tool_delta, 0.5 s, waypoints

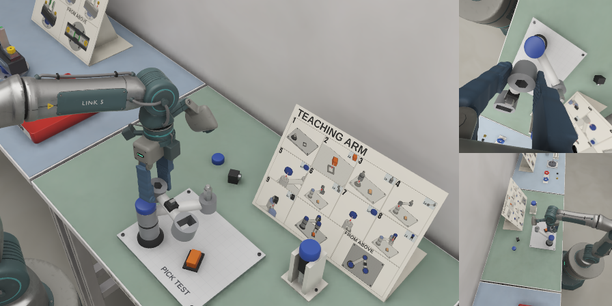R -150 917 824, -2 99 -11, 57 10 82, 42. Base. Camera 1134, 0 70 71, 100 0 0

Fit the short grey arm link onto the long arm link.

R450560495512489571490
